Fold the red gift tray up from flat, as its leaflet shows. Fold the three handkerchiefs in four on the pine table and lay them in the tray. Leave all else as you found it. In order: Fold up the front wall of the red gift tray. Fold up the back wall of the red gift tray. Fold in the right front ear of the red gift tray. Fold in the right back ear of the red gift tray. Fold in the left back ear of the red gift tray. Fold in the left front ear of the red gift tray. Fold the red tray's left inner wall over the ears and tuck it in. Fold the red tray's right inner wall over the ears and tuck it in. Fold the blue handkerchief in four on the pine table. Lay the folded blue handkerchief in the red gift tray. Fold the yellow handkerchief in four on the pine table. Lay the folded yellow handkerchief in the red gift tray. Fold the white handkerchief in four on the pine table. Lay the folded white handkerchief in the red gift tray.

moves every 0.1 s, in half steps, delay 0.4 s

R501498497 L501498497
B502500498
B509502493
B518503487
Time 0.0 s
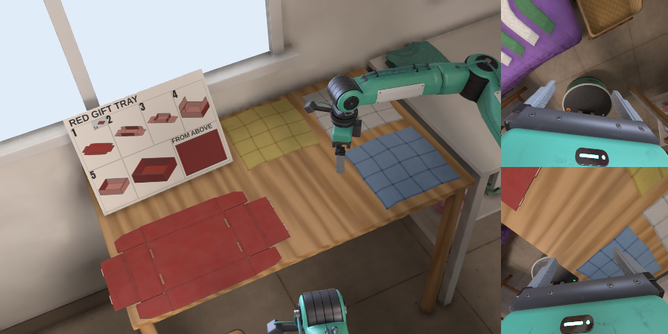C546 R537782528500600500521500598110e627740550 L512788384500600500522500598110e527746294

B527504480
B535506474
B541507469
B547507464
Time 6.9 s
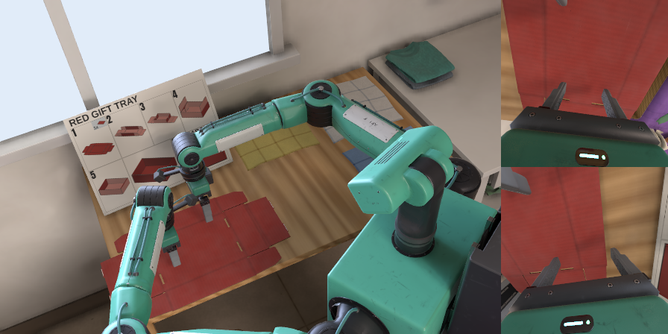C546 R438808512503600494460507591100e525746543 L419809474500600500540500408071e417757382

hold
hold
L502504499
L500514500
L500522500
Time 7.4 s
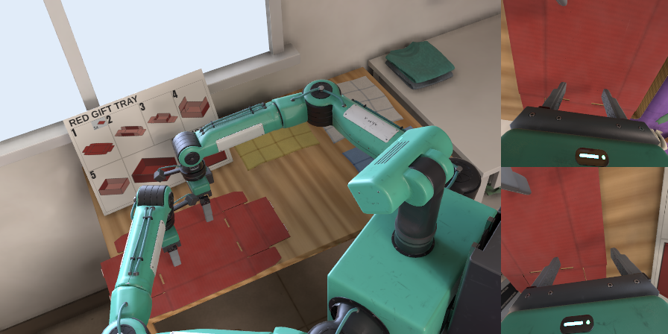C546 R438807512503600494460507591100e525746543 L420809475500600500540500408071e417757382

L503524501
L503524501
L502524499
L502522499
L502520499
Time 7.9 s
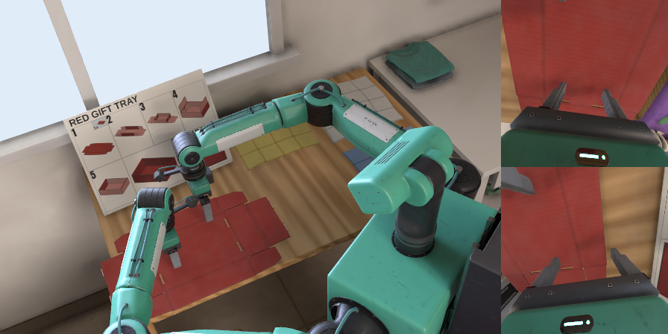C546 R438807512503600494460507591100e525746543 L419812475500600500540500408071e417759382

L502518499
L502516499
L502514499
hold
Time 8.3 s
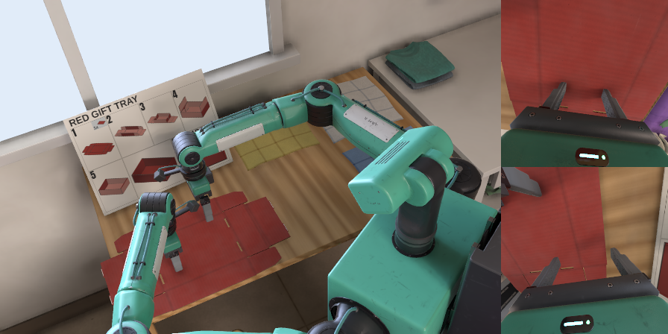C546 R438807512503600494460506591100e525746543 L420815475500600500540500408070e417761382

L502512499
hold
hold
hold
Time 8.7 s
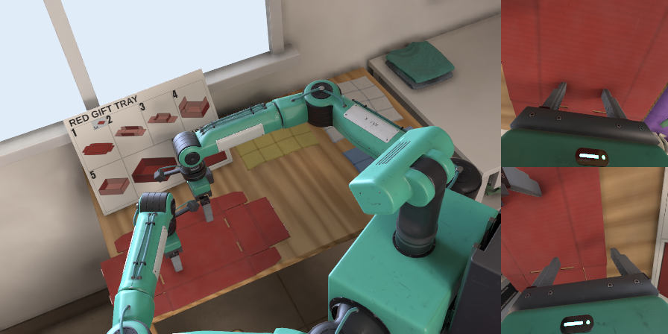C546 R438807512503600494460507591100e525746543 L420815475500600500540500408070e417761382

R502500499
R502506499
R502510499
R501510502
R501510502
R502510499
R502512499
R500512500
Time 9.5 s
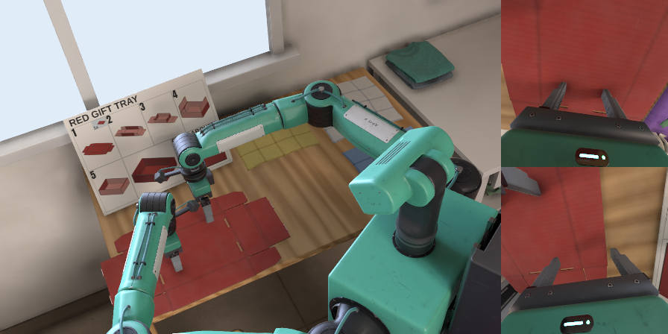C546 R438809512503600494460507591100e525747543 L420815475500600500540500408070e417761382

R500510500
R502510499
R503510501
R501506502
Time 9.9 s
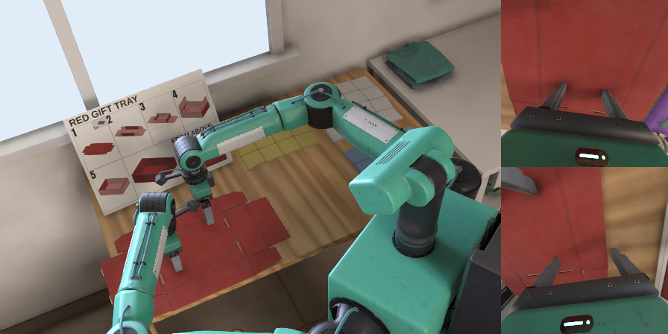C546 R438811512503600494460506591100e525748543 L420815475500600500540500408070e417761382

R500504500
hold
R502502499
hold
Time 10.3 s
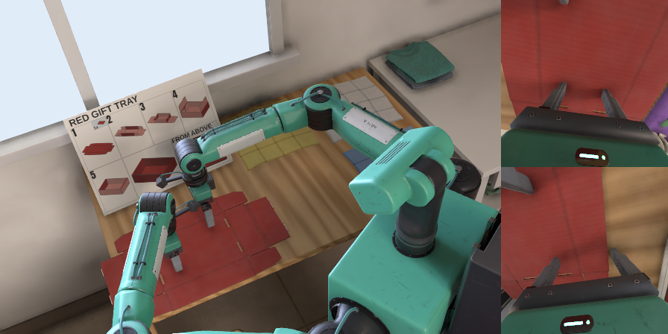C546 R438814512503600494460507591100e525750543 L420815475500600500540500408070e417761382

R503502501
hold
R500502500
R500502500
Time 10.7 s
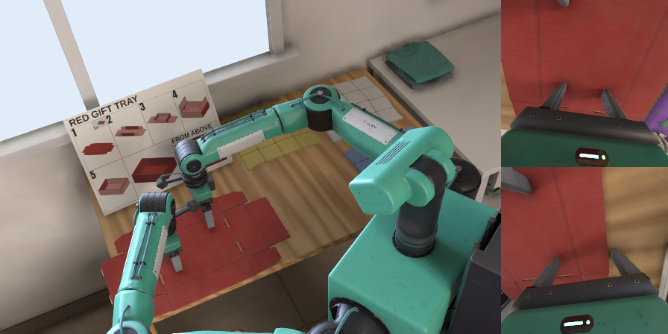C546 R438814512503600494460507591100e525750543 L420815475500600500540500408070e417761382

R502500499
hold
hold
hold
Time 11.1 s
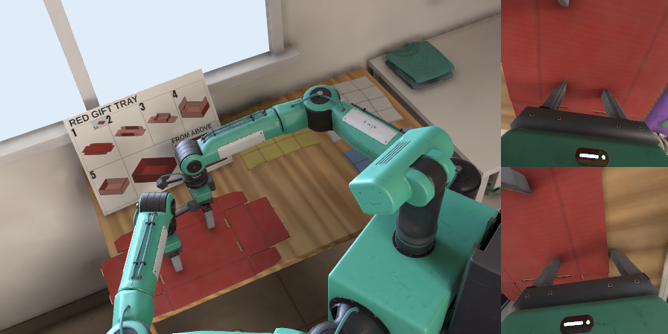C546 R438815512503600494460506591100e525751543 L420815475500600500540500408070e417761382

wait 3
R502498499
R503498497
R503498495
R503498495
R503500495
R503500497
R503500497
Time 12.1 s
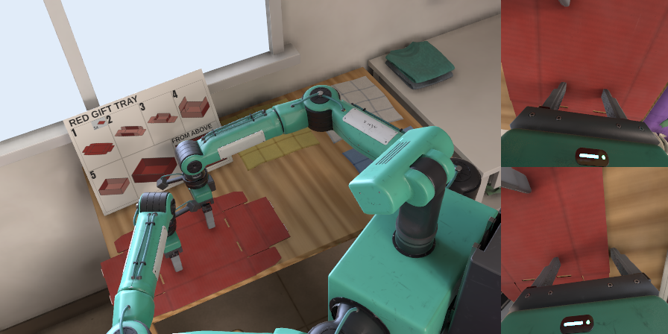C546 R438815512503600494460506591100e525751543 L420815475500600500540500408070e417761382

hold
hold
hold
R503498497
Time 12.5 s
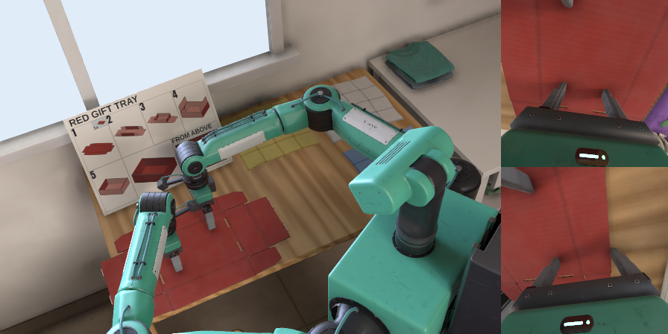C546 R438815511502600494460506591101e525751543 L420815475500600500540500408070e417761382

R503496497
R503494497
R503492497
R501490497
R501490497
R501488497
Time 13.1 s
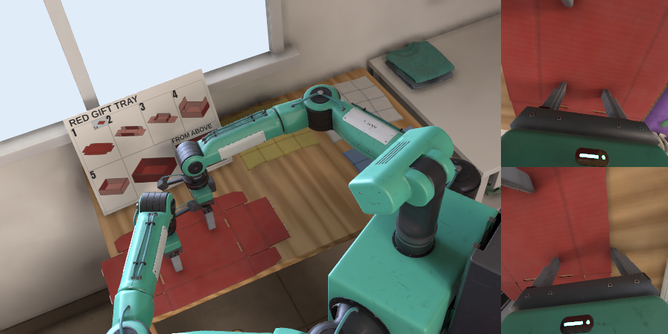C546 R439814511502600494460506591101e525750543 L420815475500600500540500408070e417761382

R503488497
R503488495
R503486495
R503486495
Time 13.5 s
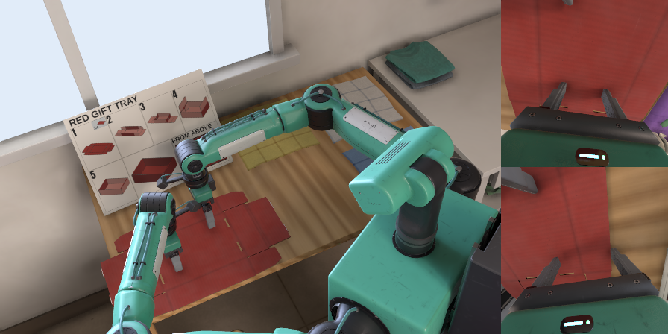C546 R439813511503600494460506591100e525750543 L420815475500600500540500408070e417761382

R504488494
R504488494
R504488492
R504488492
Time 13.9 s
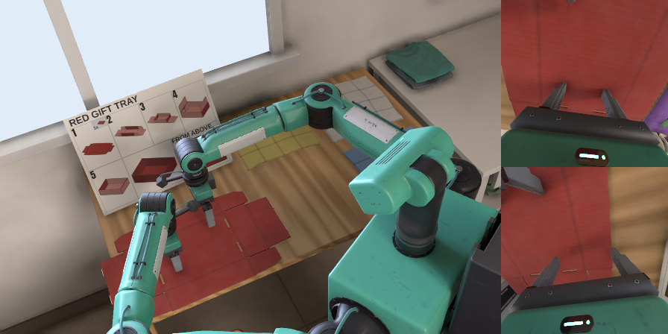C546 R439810509503600494460506591100e525749543 L420815475500600500540500408070e417761382

R506490492
R504492492
R504492494
R503494497
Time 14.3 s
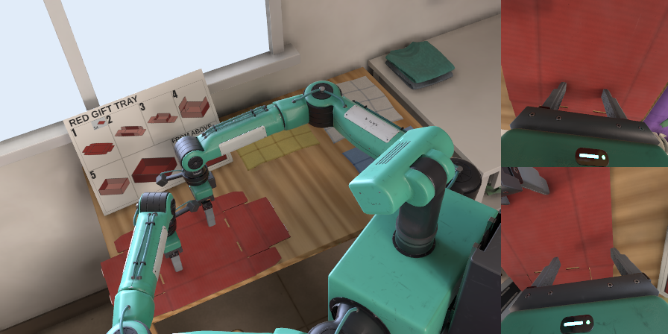C546 R440808508503600494460506591100e526747543 L420815475500600500540500408070e417761382

hold
hold
R501500502
R499504504
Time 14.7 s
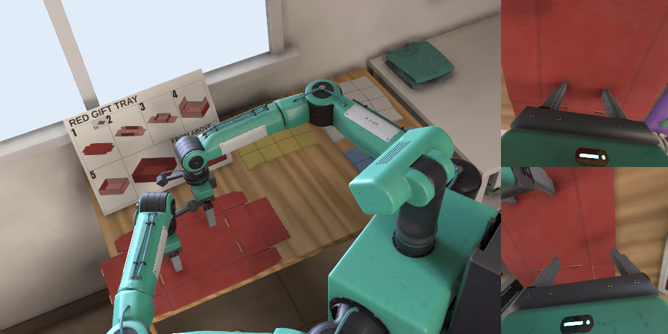C546 R441806507503600494460506591100e526746543 L420815475500600500540500408070e417761382

R498506507
R496506508
R496506508
R499506509
R499506509
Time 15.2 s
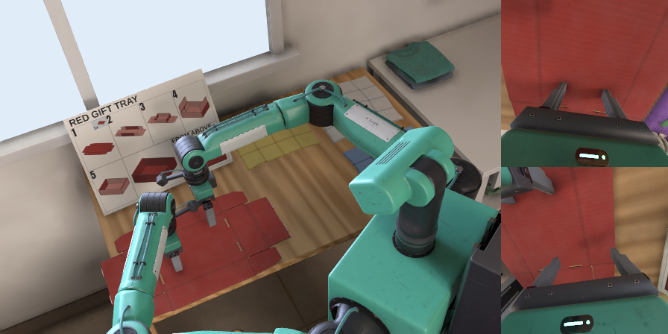C546 R440806507503600494460506591100e526747543 L420815475500600500540500408070e417761382

R498508507
R498508507
R498508507
R498508507
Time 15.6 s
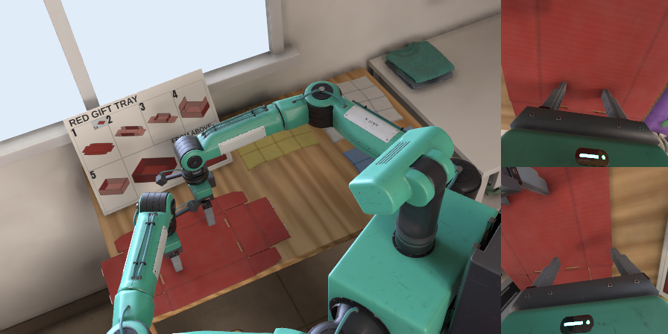C546 R439808509503600494460507591100e525748543 L420815475500600500540500408070e417761382

R498508507
R500508506
R501508502
R501510502
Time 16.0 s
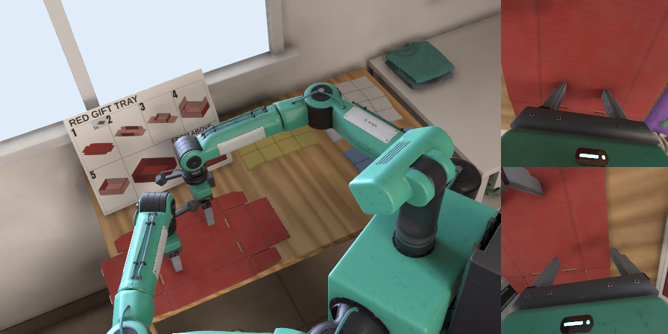C546 R439810511503600494460507591100e525749543 L420815475500600500540500408070e417761382

R501510502
R501510502
R500510500
R502508499
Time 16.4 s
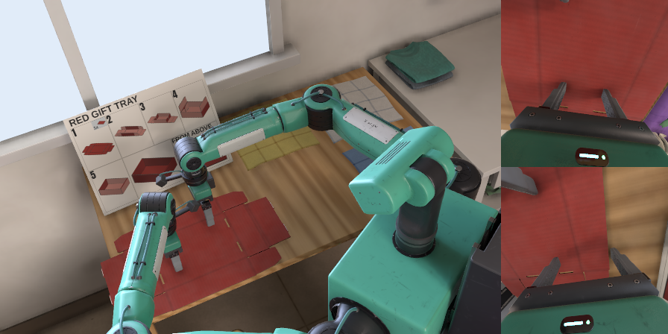C546 R438812511503600494460507591100e525750543 L420815475500600500540500408070e417761382

R502504499
hold
R500500500
hold
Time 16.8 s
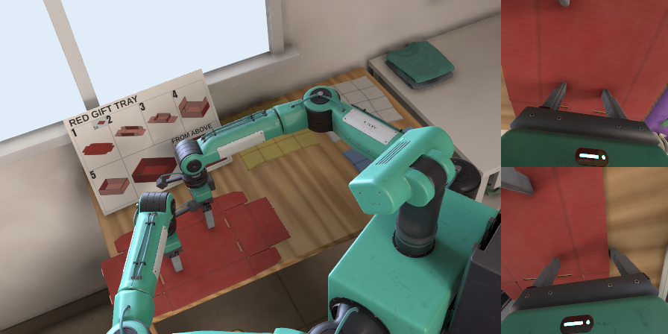C546 R438814512503600494460507591100e525751543 L420815475500600500540500408070e417761382

R502502499
hold
hold
hold
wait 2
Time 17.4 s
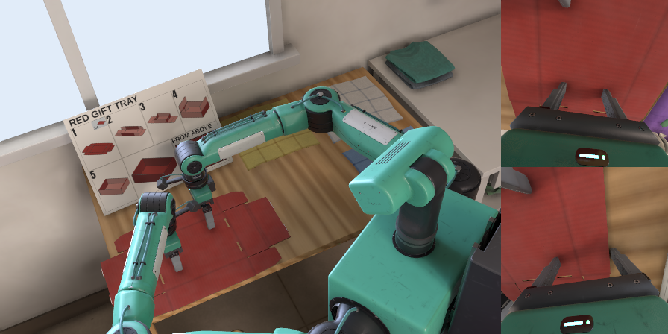C546 R438815512503600494460506591100e525752543 L420815475500600500540500408070e417761382

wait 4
R502498499
hold
R501498497
R501500497
R503500497
hold
R501500497
hold
R503498497
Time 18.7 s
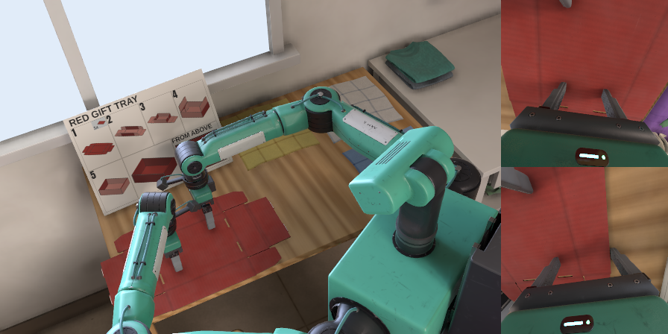C546 R438815511503600494460506591100e525752543 L420815475500600500540500408070e417761382

R503498495
hold
R503500495
R504500494
R502498499500500500500
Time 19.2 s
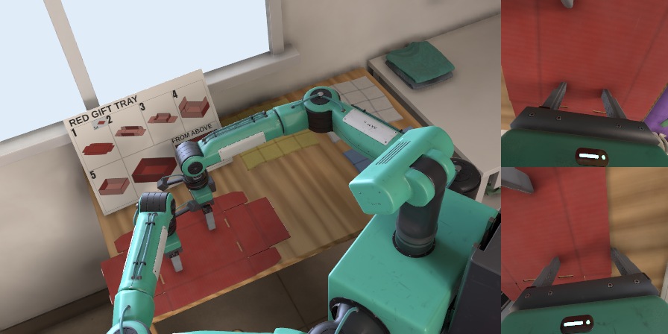C546 R439815511503600494460506591101e525752543 L420815475500600500540500408070e417761382

R500498500
hold
hold
hold
hold
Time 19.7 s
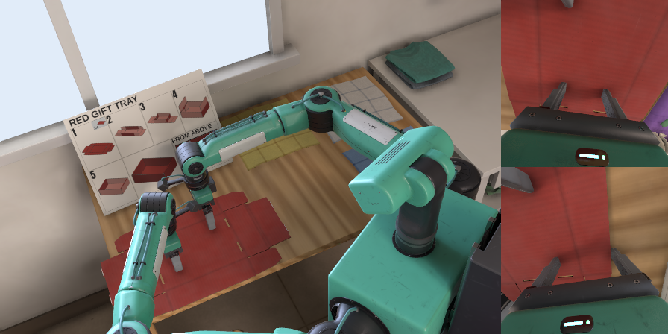C546 R439815511502600495460506591100e525752543 L420815475500600500540500408071e417761382

R501500497498500501500
R503500497
R503500495
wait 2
R503498495
R503496495
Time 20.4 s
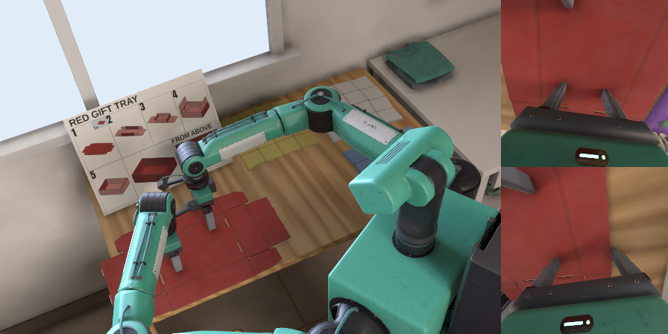C546 R439815511502600494460506591101e525752543 L420815475500600500540500408071e417761382

hold
R503496495
R503494495
R503494495
R503494495
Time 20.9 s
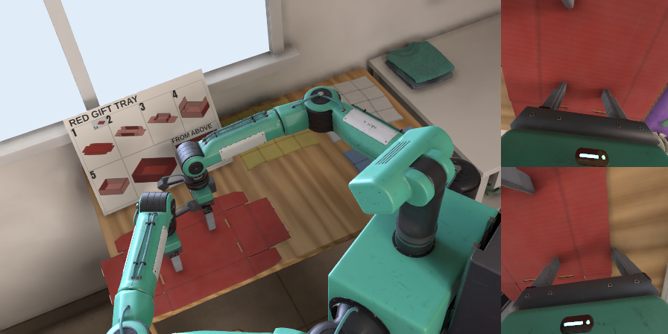C546 R439815511502600494460506592101e525752543 L420815475500600500540500408071e417761382

hold
R503496495
hold
hold
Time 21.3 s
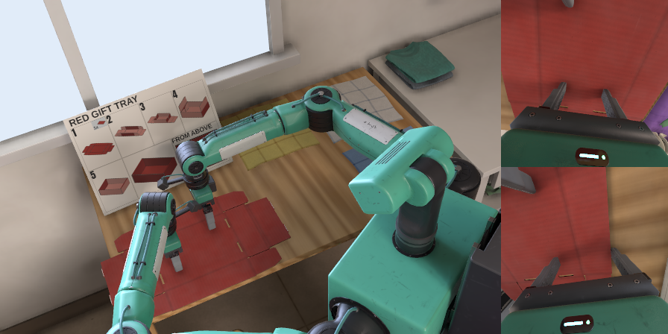C546 R439814511502600494460506592101e525752543 L420815475500600500540500408071e417761382

R503494495
R503492495
R503490495
R502488493
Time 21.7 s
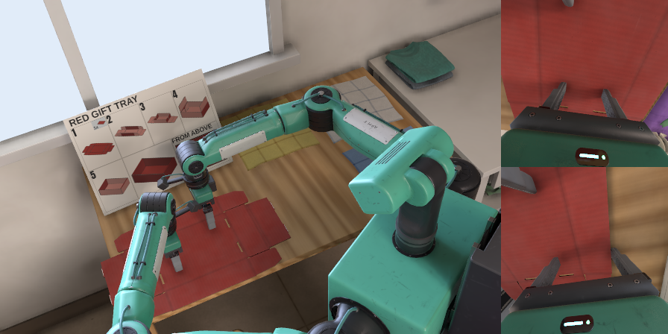C546 R439814510502600494460506592101e526751544 L420815475500600500539500408071e417761382

R502486493
R502484493
R503484491
R503484491
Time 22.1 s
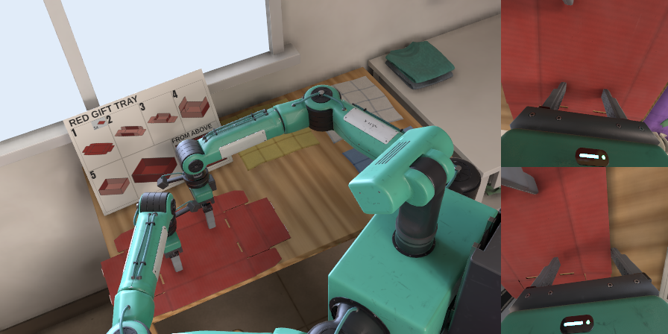C546 R439812510502600494460506592101e526751544 L420815475500600500539500408071e417761382

R501488497
R502490499
R502494499
R502496499
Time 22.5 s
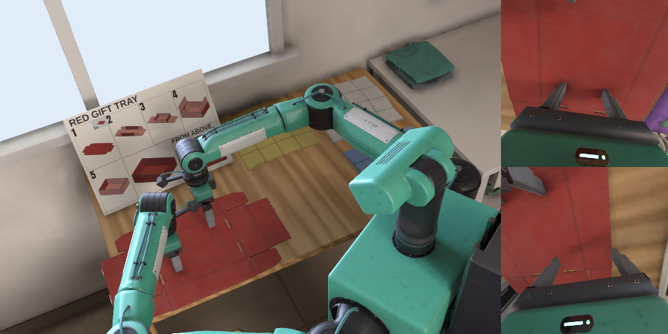C546 R439810509502600494460506591100e526750543 L420815475500600500539500408071e417761382

hold
hold
hold
hold
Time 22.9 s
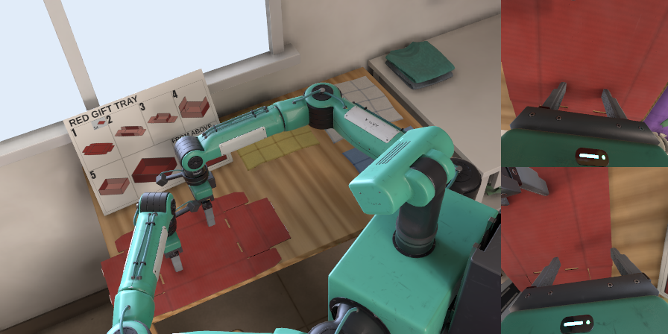C546 R439808509502600494460507591100e526749543 L420815475500600500539500408071e417761382

R500500500
R500502500
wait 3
R506496492503500501500
R510494480507500502500
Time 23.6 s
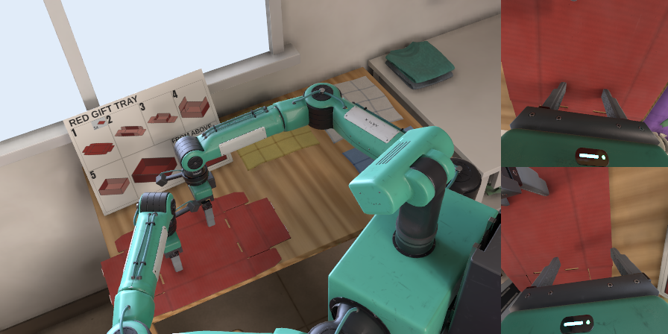C546 R439808508502600494460507591100e526749543 L420815475500600500539500408071e417761382

R516492465509500503500
R521490455512500505500e496480495
R526488443517498507500e493470490
R529484434520498508500
R532484431521500508500
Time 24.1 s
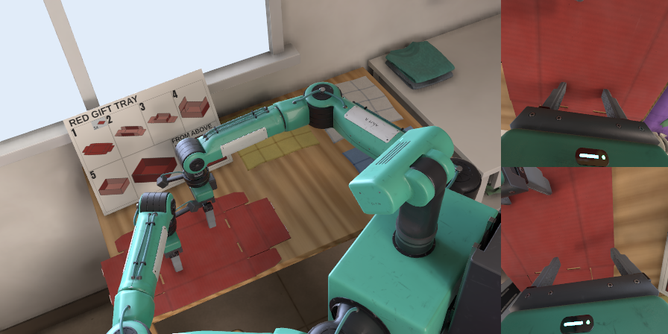C546 R440808506501600496460504592100e526748543 L420815475500600500539500408071e417761382

R532484431521500508500
R532484431522500510500
R530484431522500510500e469462455
R530488431525500511500
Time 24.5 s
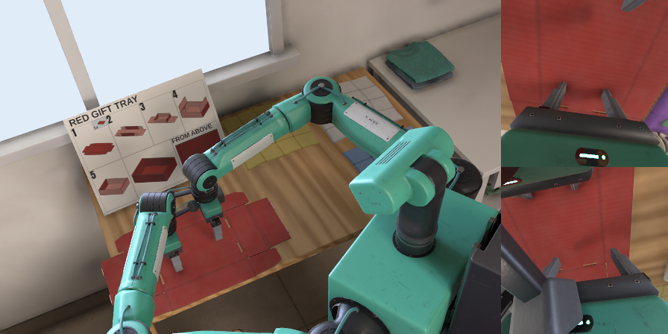C546 R446805494496600509459491591100e524742542 L420815475500600500540500408071e417761382

R532492431526500510500
R530498436528500510500
R527504441529500512500
R524510450529500512500
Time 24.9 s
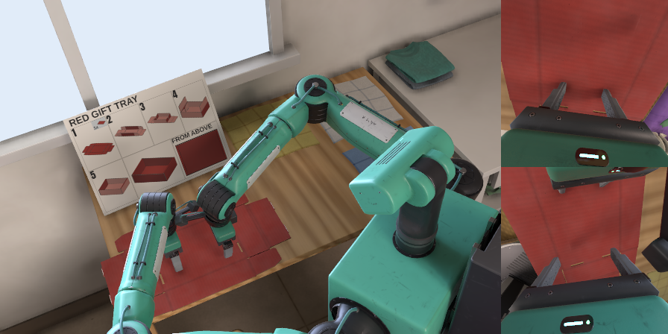C546 R453802479489596526461472588100e519734534 L420815475500600500540500408071e417761382

R517512463527500512500
R512522477520500508500
R507530489512500505500
R501530502
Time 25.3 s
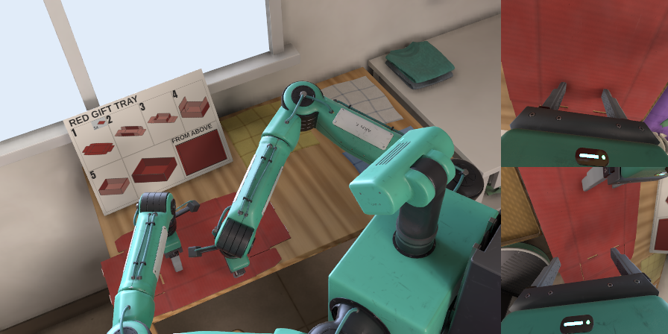C546 R459801465480587546465450579100e510728519 L420815475500600500540500408071e417761383

R499524509
R499512509
Re500498500
hold
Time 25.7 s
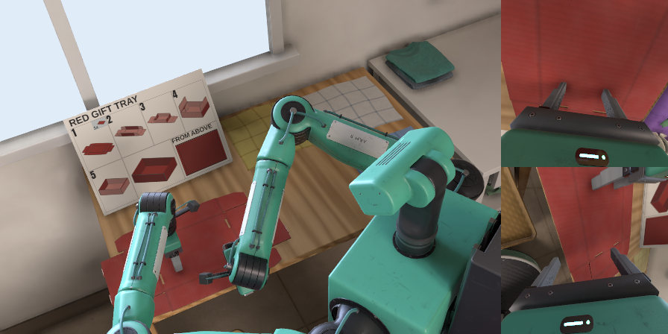C546 R461806459475577559469436570100e504728507 L420815475500600500540500408071e417761383

hold
R500500506
R495500512
R494500514
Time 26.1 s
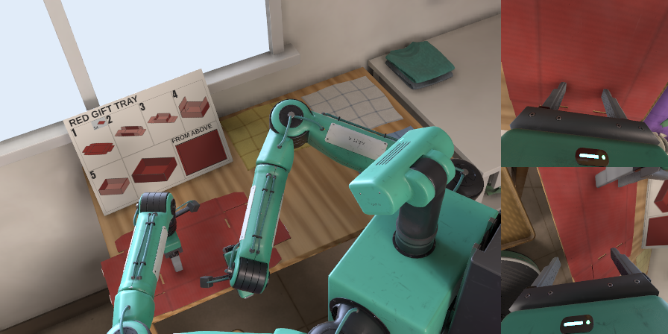C546 R461810460475577559469436570100e504730507 L420815475500600500540500408071e417761383

R496498514
R497498511
R499496509
R499494504
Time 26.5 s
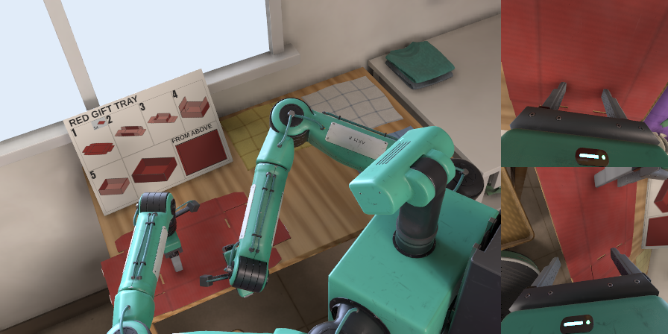C546 R460810461475577559469436570100e504730508 L420815475500600500540500408071e417761383

R499492503
R499490504
R499490504
R499490504
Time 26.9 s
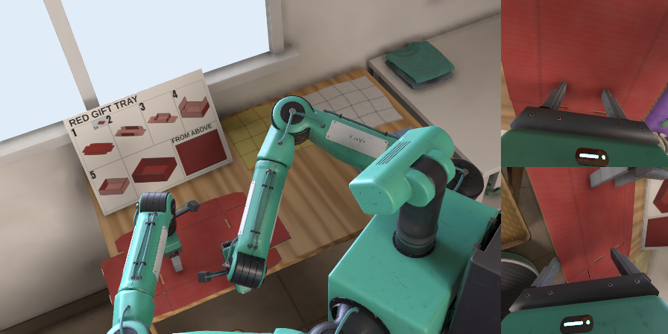C546 R459809464475577559469436570100e505729510 L420815475500600500540500408071e417761383

R499488504
R499486504
R499488504
hold
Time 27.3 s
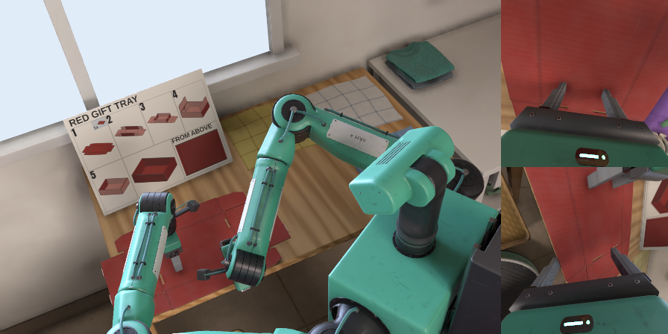C546 R459808464475577558468436570100e505729510 L420815475500600500540500408071e417761383

hold
R501496502
hold
hold
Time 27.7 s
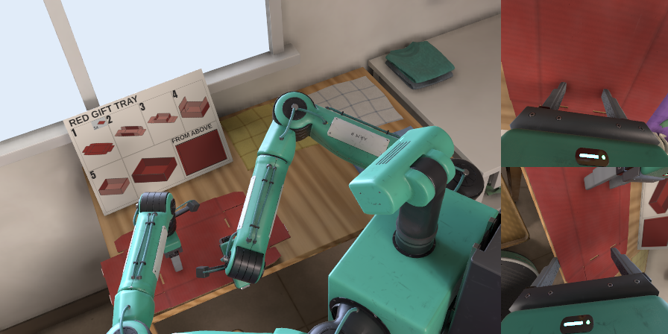C546 R459806464475577558468436570101e506727511 L420815475500600500540500408071e417761383

R499492503501500502500
R499490503501500504500
R497486505
R496484508
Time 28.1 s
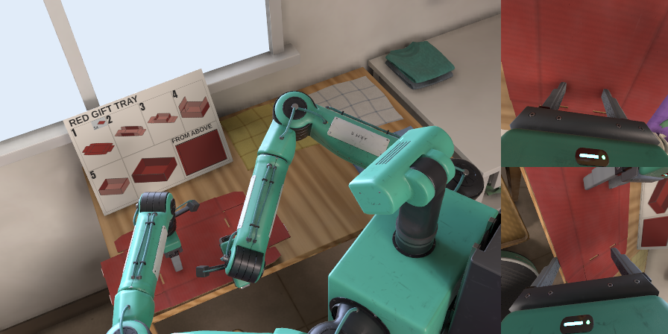C546 R459806465475577559468436570101e506727511 L420815475500600500540500408071e417761383

R497484509
R497484509
R495484510
R495484510
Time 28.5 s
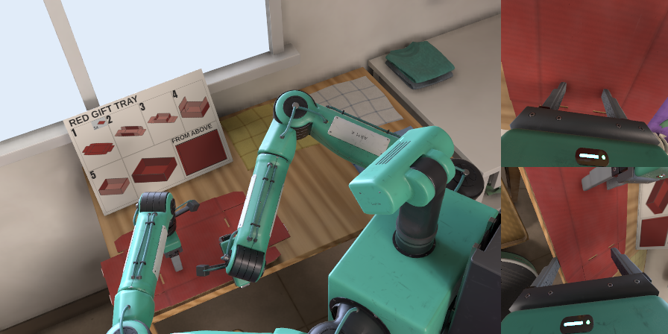C546 R459804465474577559469436570101e506726511 L419815475500600500540500409071e417761383

R495486510
R496488508
hold
hold
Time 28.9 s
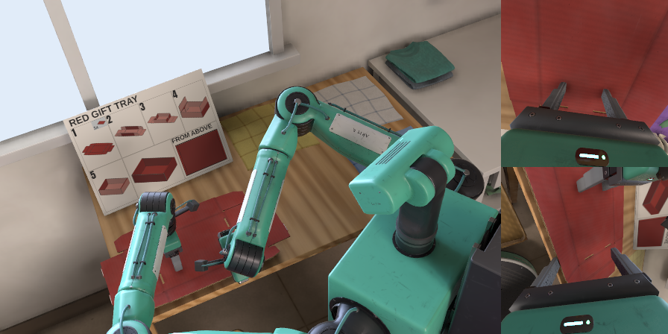C546 R459802466474577559469436570101e507725513 L419815475500600500541500409071e417761383

R499498503
hold
hold
R496496508498500501500
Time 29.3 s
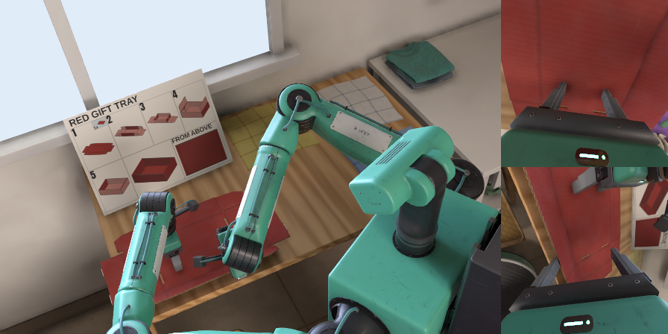C546 R458800467474577559469436570101e508724514 L419815475500600500541500409071e417761383

R492492515494500500500
R492492520489502497500
R491492524486502494500e519502534
R491494524483500493500
R490496526481500493500
R490498526479502494500
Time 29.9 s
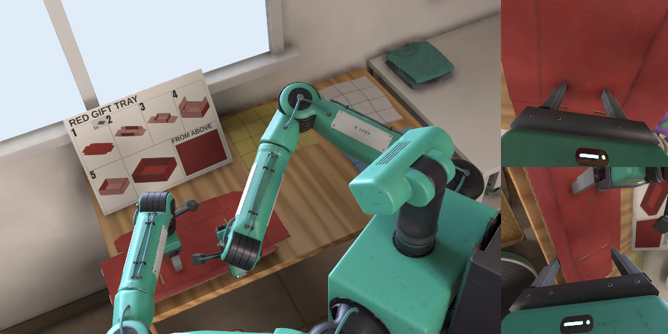C546 R457799468475578557468438572101e509724515 L419815475500600500541500409070e417761383

R490500528479502492500
R488502529480500492500
R488504529481500493500
R490506526483502493500
